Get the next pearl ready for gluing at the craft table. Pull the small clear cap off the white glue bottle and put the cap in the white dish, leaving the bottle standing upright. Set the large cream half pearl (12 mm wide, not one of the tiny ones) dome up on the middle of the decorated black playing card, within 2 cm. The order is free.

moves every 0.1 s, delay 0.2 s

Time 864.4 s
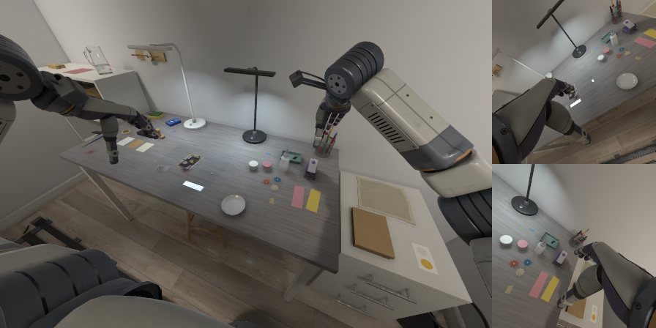C542 R559569356500600500539500592096t515488623i521606624m504606625r487607622l472604602e600560280 L432563332500600500461500408096t515512623i521394624m504394625r487393622l472396602e372569273

hold
B500505500
B500517500
B500532500
B500545500
B500553500
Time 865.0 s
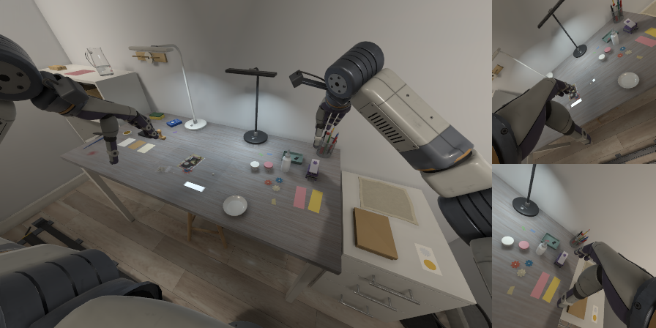C540 R554565363500600500541500591096t515488623i521606624m504606625r487607622l472604602e594555285 L427558340499600500459500409096t515512623i521394624m504394625r487393622l472396602e366564282

B500555500
B500552499
B500543499
B500529500
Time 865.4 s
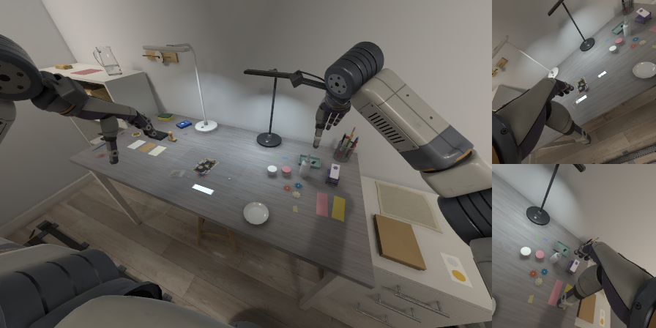C541 R549567359500600500538500592096t515488623i521606624m504606625r487607622l472604602e594557282 L422561334500600500461500408096t515512623i521394624m504394625r487393622l472396602e366566273

B500512500
hold
hold
hold
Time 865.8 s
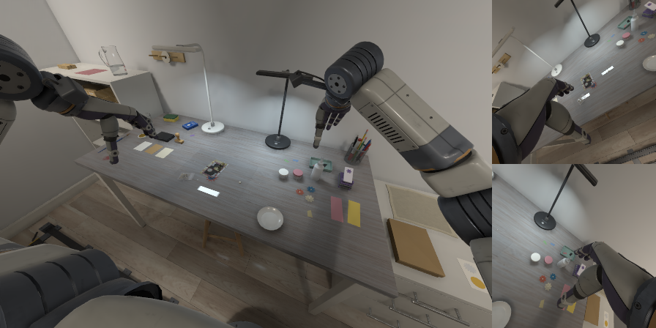C541 R553568362501600500539500592096t515488623i521606624m504606625r487607622l472604602e594558284 L426562338501600500460500408096t515512623i521394624m504394625r487393622l472396602e366567278

hold
hold
hold
hold
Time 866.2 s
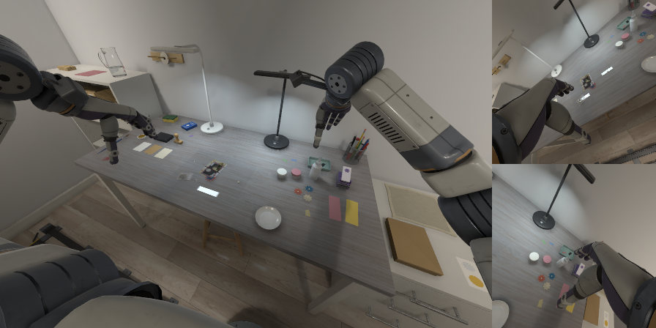C541 R557566362500600500538500592096t515488623i521606624m504606625r487607622l472604602e599557285 L430560336500600500461500408096t515512623i521394624m504394625r487393622l472396602e370565277

hold
hold
hold
hold
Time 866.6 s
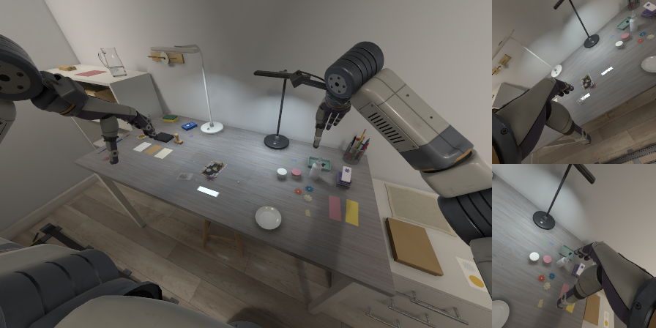C541 R557566362500600500538500592096t515488623i521606624m504606625r487607622l472604602e599557285 L430560336500600500461500408096t515512623i521394624m504394625r487393622l472396602e370565277

Ri498500500m500487500r500495501
Ri496500500m500461491r500472499l501485506
Ri495500500m501443468r501440477l505454502
Rm502453454r502441452l507437478
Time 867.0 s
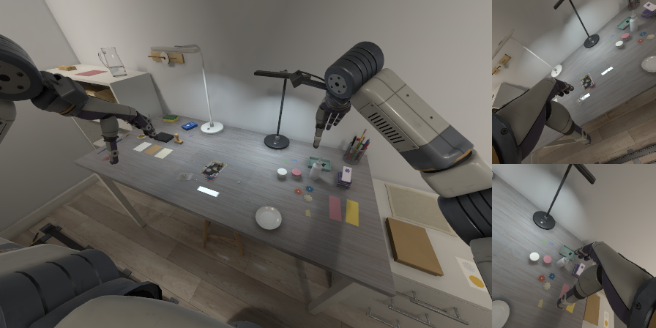C541 R557566362500600500538500592096t515488623i520606624m504599625r487604622l472604602e599557285 L431560336500600500461500408096t515512623i521394624m504394625r487393622l472396602e370565277

Ri498500500m502477460r505466447l506452454
Rr503492467l504481457
Rm501499492r500499492l500500479
Rr500500498l501500496
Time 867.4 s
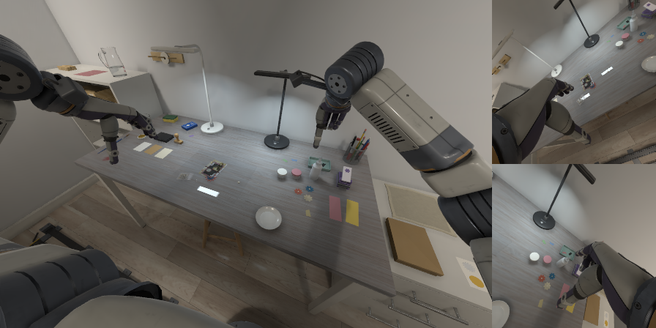C541 R557566362500600500538500592071t515488623i516604624m506544579r490540572l478537573e599557285 L431560336500600500461500408096t515512623i521394624m504394625r487393622l472396602e371565277

Rm500500499r499500498l501500497
Li501500500r500505501
Lm501500500r500528499l501515506
Li502500500m502500500r501560478l505546502
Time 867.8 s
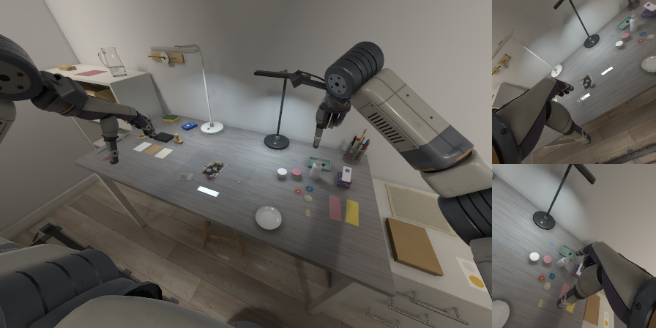C541 R557566362500600500538500592072t515488623i516605624m506544574r490540567l479538561e599557285 L431560336500600500461500408096t515512623i521394624m504394625r487393622l472396602e371565277

Lr502559452l507563478
Lr504535447l506548454
Ll504520457
Lr500500488l500501478
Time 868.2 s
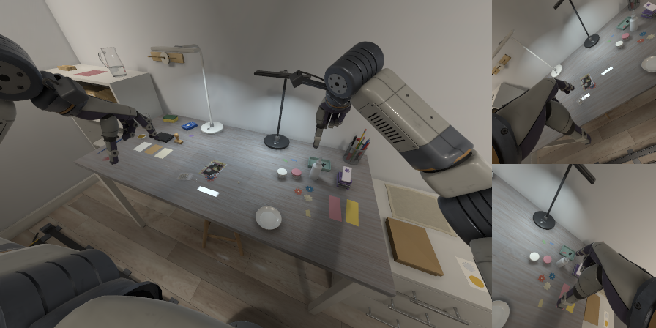C541 R557566362500600500538500592072t515488623i516605624m506544574r490540566l479539560e599557285 L431560336500600500461500408096t515512623i523394624m506394625r490458588l477453595e371565277

Lr500500497l501500496
Ll501500498
Ll501500498e501504503
Ll500500499e503508507
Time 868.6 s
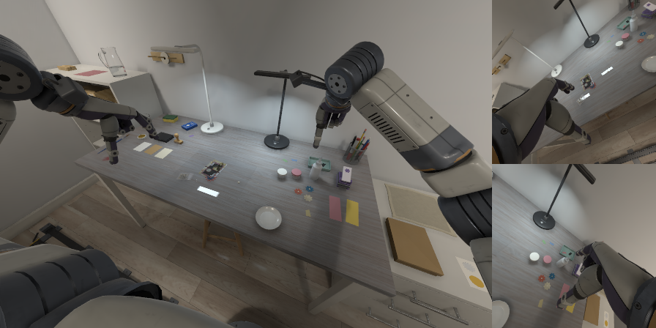C541 R557566362500600500538500592072t515488623i516605624m506544574r490540566l479539560e599557285 L431560336500600500461500408096t515512623i523394624m506394625r490460567l479462562e371565277

Ll500499499e504509509
Le504508509
Le505508510
hold
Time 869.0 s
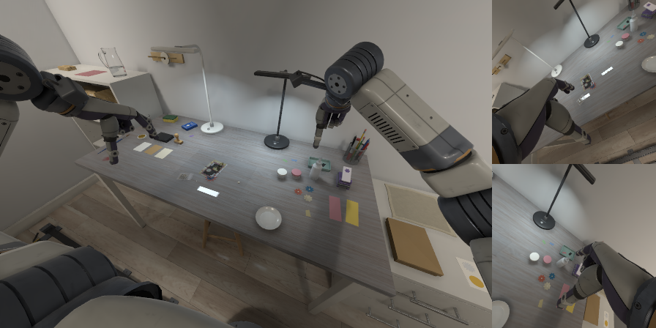C541 R557566362500600500538500592072t515488623i516605624m506544574r490540566l479539560e599557285 L431560336500600500461500408096t515512623i523394624m506394625r490460566l479462560e372568279

Le505508509
Le506511511
Le506508510
Le506508510
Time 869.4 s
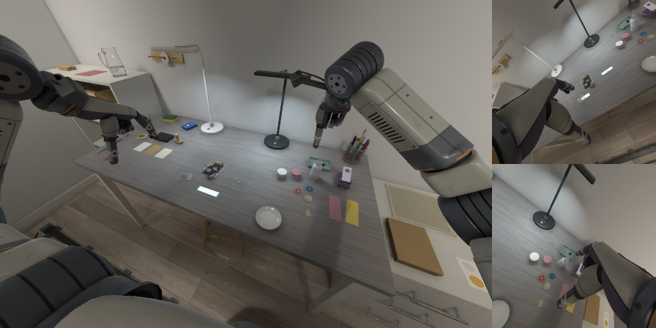C541 R557566362500600500538500592072t515488623i516605624m506544574r490540566l479539560e599556285 L430560336500600500461500408096t515512623i523394624m506394625r490460566l479461560e373571283

Le507508511
Le507510511
R501500501t500509501i500491501 L501502502500500499500t500491501i501508501m500509500
R502502502t500512501i500489501e502497499 L505508506499500497500t500488501m500512500
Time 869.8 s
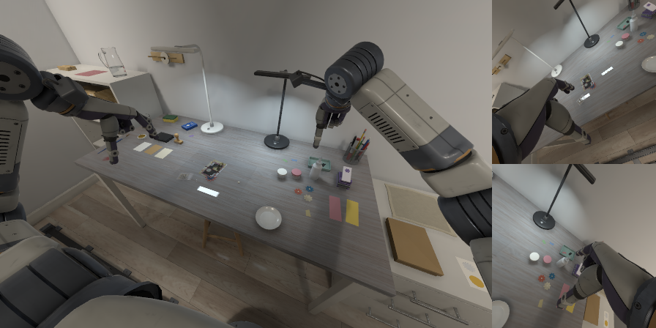C541 R557566362500600500538500592072t515488623i516605624m506544574r490540566l479539560e599557285 L431560336500600500461500408096t515512623i523394624m506394625r490460566l479461560e376575287

R503504504500499500500t500513501i500487501e504496497 L510518511497500494500t500492501i500507501e500507494
R505506506500498500500t500512500i500487500e505496497 L517528517496500491500t500496500i500504500e499512490
R507508508500498500500t500513500i500486500e505498497 L522536522495500488500t500491501i500506501m500504500r500499499l500500499e501515490
R510511511500498500500t500513500i500488500 L526538526494500486500t500499500i500501500m501500500r500499500
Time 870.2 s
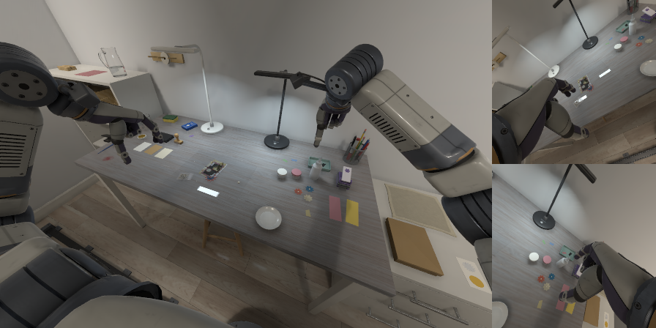C541 R558567363500600500537500593052t515501624i516592625m506544574r490540566l479539560e600556285 L434565340506600497461500408083t515502624i524403626m506405625r490460566l479461560e377578288

R512513513500497500500t500512500i500487500 L530538528494500486500i500501500e505514499
R513515514500496500500t500511500i500488500 L534535527495500486500i500499499m500499500e506509505
R514515515500496500500t500509500i500488500 L538531527496499487500e504500509
R515516516500496500500t500509500i500496500 L542526527496499487500e502488514
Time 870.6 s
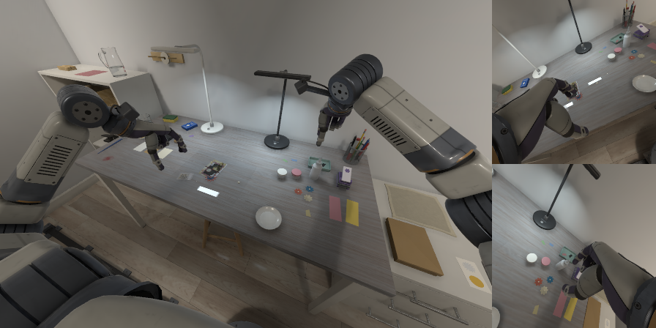C541 R562572368500600500534500594029t515516624i516576625m506544574r490540566l479539560e601556284 L446581350525596489461499408079t515500625i524406626m507406625r490459566l479461559e378583286

R514516516501496500500t500504500i499499500 L544520526496500488500l500500501e502477520
R513515514501497500500t501511498i501488497m500500499r500501499l500500499 L542515523497500490500e505480523
R512513513500497500500t500501500i500498500m499500500r500501500l500501500 L539511522497499491500e514499526
R512514514500496500500t501515496i502486496m500500499r500500499l500500499 L542510522497499491500e528524531
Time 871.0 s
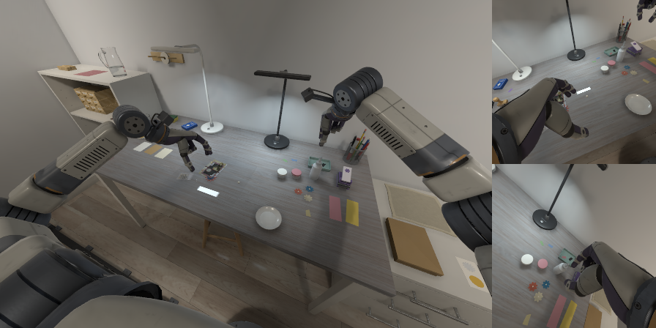C541 R568579374500600500528500596016t515525624i515569625m506544574r490540566l479539560e602559284 L464591360540590482461499408080t515501624i524406625m506406625r490459566l478461560e379579291

R513515516500496500500t499498501i499505502m500500501r500500501l500500501 L546511524497499491500
R514516516500496500500i499504501 L549512525497500491500
R514516516501496500500 L550511525497500491500
R515516516501497500500 L550511524497500491500
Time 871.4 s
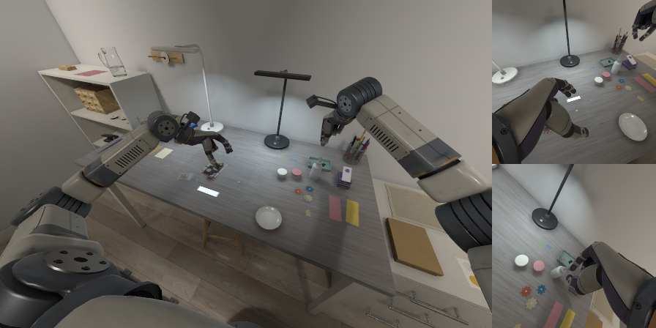C541 R574585380501600499523501597005t515532623i516561624m506544574r490540566l478539559e601561284 L482595370551583478461500408080t515501624i524406625m506406625r490459566l478461560e389585304

R515516516500497500500 L550511524497499491500
R513517515500496500500 L549512524496499491500
R512518514500496500500 L549512524496499490500
R510518511501497500500 L549512524497500491500
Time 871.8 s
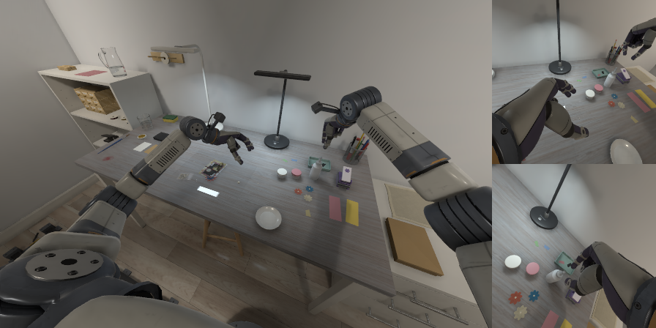C541 R579591387500600499518501598012t515527625i515566625m506544575r490540567l478539560e598563286 L503600380561574474461500408080t515501624i524406625m506406625r490459566l478461560e408597315

R508517509501498500500 L549512524497500491500
R506515506 L549512525497499491500
R503513504500499500500 L548512525496499491500
R501511502 L548512524496499491500
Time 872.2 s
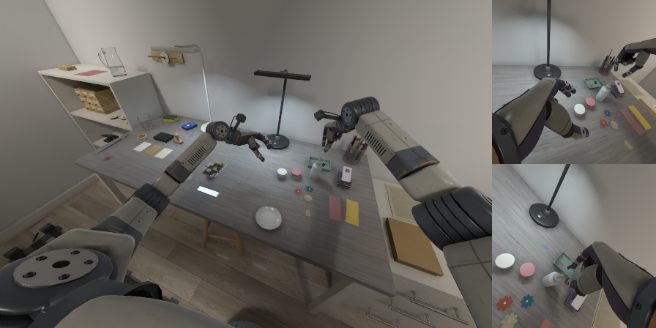C541 R584599392500600500514500599012t515527625i515566625m506544575r490540567l478539560e594565287 L525604390570564469460500408080t515501624i524406625m506406625r490459566l478461560e428602322

R501509501 L549512524497499490500
R501507500 L549515521497499491500
R501505500 L548518516497499493500
R500503500 L543521506498499495500e539490501
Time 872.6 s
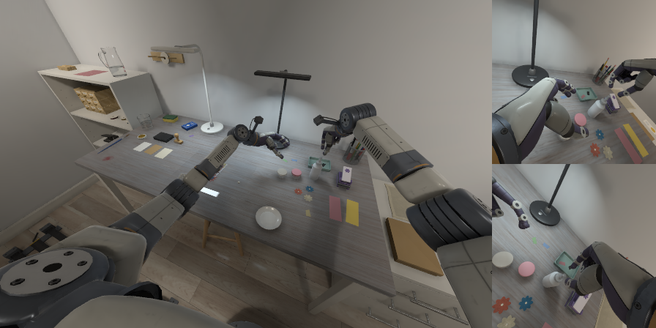C541 R584603392500600500513500599012t515527625i515566625m506544575r490540567l478539560e593566287 L546609400578552466460500408080t515501624i524406625m506406625r490459566l478461560e450602326

R499502500 L535521497
R499502499 L523517495
R499502500 L515512495
L508508497
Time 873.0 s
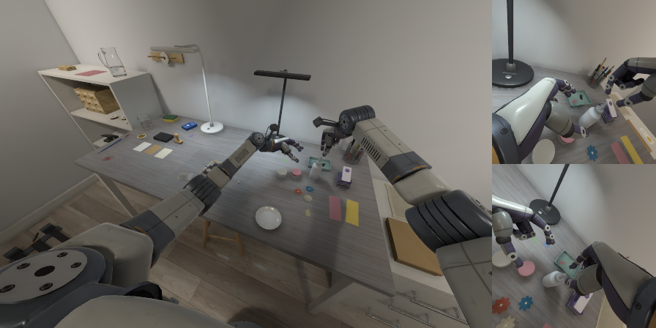C541 R584605392500600500514500599012t515527625i515566625m506544575r490540567l478539560e593568287 L563617401581547465460500408080t515501624i524406625m506406625r490459566l478461560e467598327

R500501500 L505505498500499500500
R500501500 L502503499
hold
L501500500
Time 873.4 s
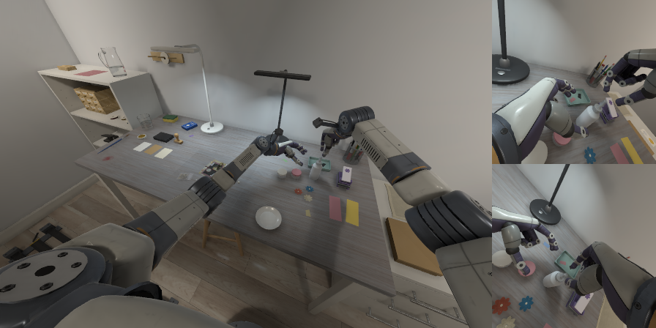C541 R584605392500600500513500599012t515527625i515566625m506544575r490540567l478539560e593568287 L566620400581547466461500408080t515501624i524406625m506406625r490459566l478461560e471598326

hold
hold
hold
R500501500t501504499i500498499m500500499r500500499l501500499 L504503498t500491500i500507500m500505500
R500503500t501513497i501490497m500500498r500500498l501500498 L510507496t500490500
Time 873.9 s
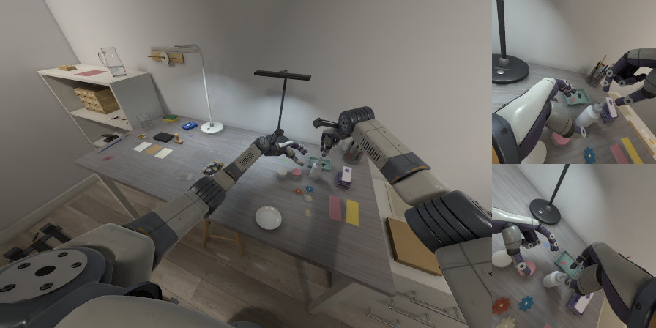C541 R584605392500600500513500599012t515527625i515566625m506544575r490540567l478539560e593568287 L567620400581547466462500408080t515501624i524406625m506406625r490459566l478461560e472599326

Rt501507499i501495499m500500499r500500499l500500499 L518511492t500495500i500506500m500505500
R500502500t501515495i502487496m500500498r500500498l500500498 L524513490t500496500i500505500m500505500
R500501500t502522491i503480492m500500497r500500497l500500497 L526515489t500498500m500505500
R500502500t499492502i498507502m500500501r500500501l500500501 L525514490t500490500i500506501r500500499l501500499
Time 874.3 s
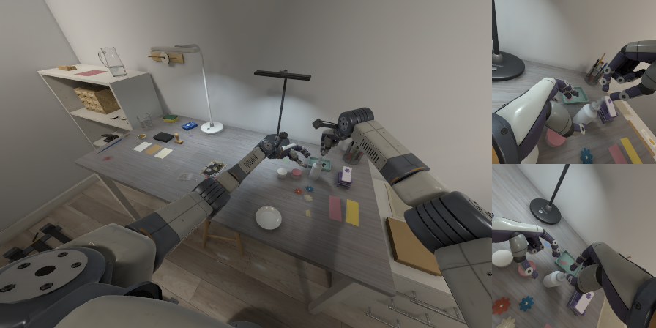C541 R584606392500600500513500599000t516536623i516559623m506544573r490540565l479539559e593568287 L572623397581547466461500408066t515493624i524413625m506411625r490459566l478461560e475599325

Rt499487504 L520512492t500499500i500501500m500501500r500501500l501500500
Ri498511503m500500502r500500502l500500502 L515508494m500501500
Rm500500501r500500501l501500501 L508504497
Li500499500
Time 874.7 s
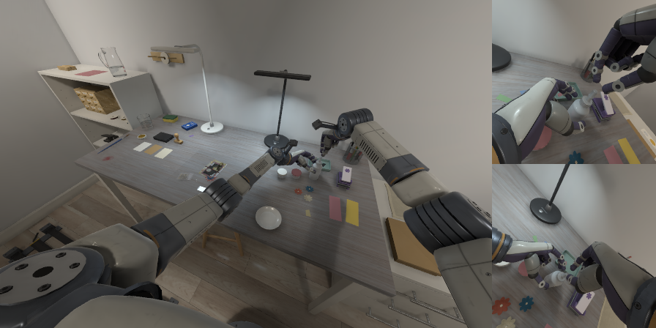C541 R584607393500600500513500599005t515533624i515562625m506544574r490540566l478539559e593568287 L581629393581547466461500408056t515488625i524417625m506415625r490460566l479461560e484597322

hold
Lt500495500i500505500m500505500
hold
Li500505500m500505500
Lt500496500i500505500m500505500
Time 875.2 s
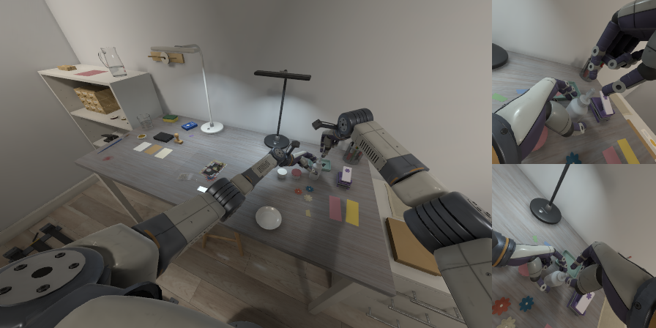C541 R584607393500600500513500599009t515530625i515564625m506544574r490540566l479539560e593568287 L583629393581547466462500408058t515490624i524417625m506417625r490460566l479461560e486596322

Lt500496500i500505500m500505500
Lt500496500i500505500m500505500
Lt500496500i500505500m500505500
Lt500496500i500505500m500505500
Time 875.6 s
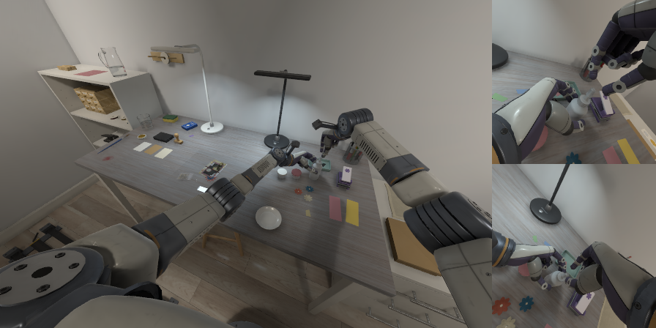C541 R584607393500600500513500599009t515530625i515564625m506544574r490540566l479539560e593568287 L583629393581547466462500408045t515484625i524424625m506424625r490460566l479461560e486596322

Lt500496500i500505500m500505500
Lt500493499i499503500m500503499l500500499
Lt502476494i499510498m500510496r500500498l500500498
Lt504462486i498517495m500517493r500500497l500500497
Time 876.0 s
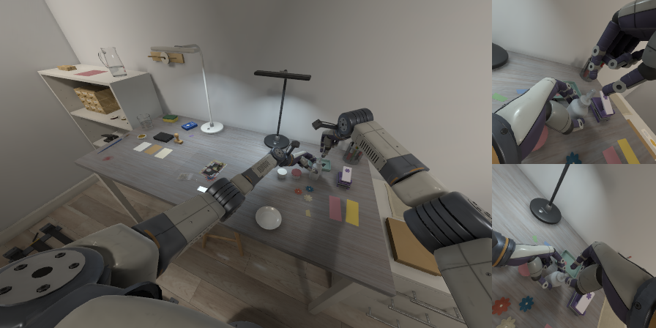C541 R584607393500600500513500599009t515530625i515564625m506544574r490540566l479539560e593568287 L583629393581547466462500408038t515481625i524428625m506428626r490460566l479461560e486596322

Lt504459484i498520494m499519492r500500497
Lt504459484i497522493m499521492r500500497l501499497
Lr500500497
Lr500500497l501499498
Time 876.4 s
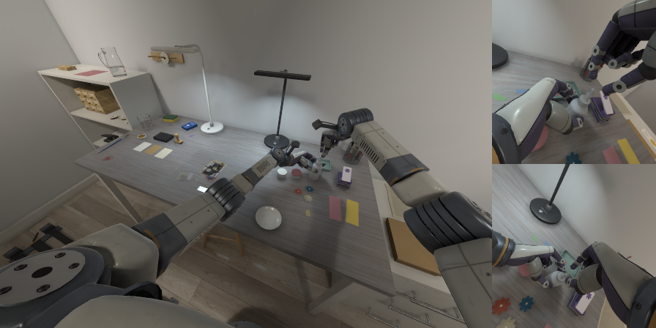C541 R584607393500600500513500599009t515530625i515564625m506544574r490540566l479539560e593568287 L583629393581547466462500408033t515477624i524429625m506429625r490460564l479461557e486596322

Lr500500497l500500498
hold
R500504500 Lr500499497l500500498
R500511500
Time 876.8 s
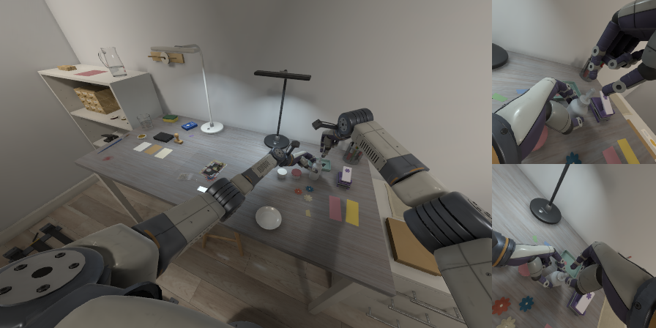C541 R584607393500600500513500599009t515530625i515564625m506544574r490540566l479539560e593568287 L583629393581547466462500408033t515478624i523430625m506430625r490460560l479460554e486596322

R500516501
R500517501 Lr500499499l500499499
R500513501
R500507500
